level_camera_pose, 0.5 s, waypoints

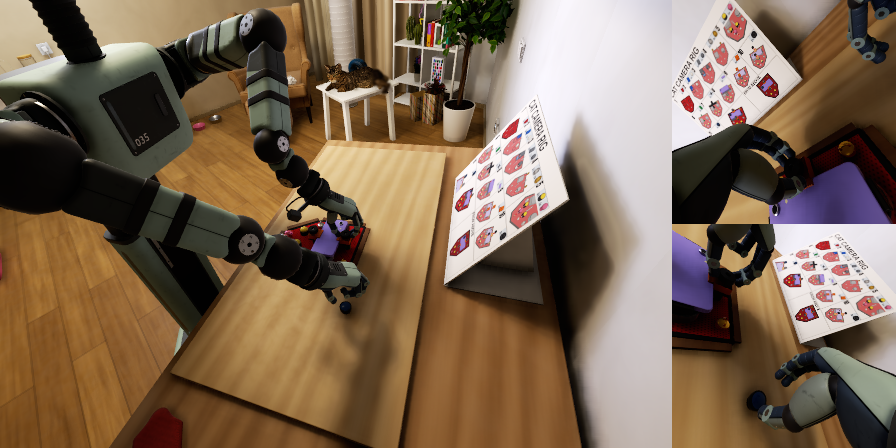R -42 525 375, 0 100 1, 93 0 36, 35, tips 13 16 105, 20 63 105, 5 63 105, -8 34 55. L -37 522 552, -1 100 0, -100 -1 1, 21, tips 13 -22 104, 20 -57 105, 6 -56 105, -8 -34 55. Base. Camera 590, -8 66 75, 99 11 0
R489631344500600501593500536035t500500500i500500500m500500500r500500500 L491630388499600500400499501021t500500500i500500500m500500500r500500500 B500500500

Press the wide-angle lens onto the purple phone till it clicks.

R489631344500600501593500536034 L491631388500600500408500539001t503474490i497514495m499513495r500500497
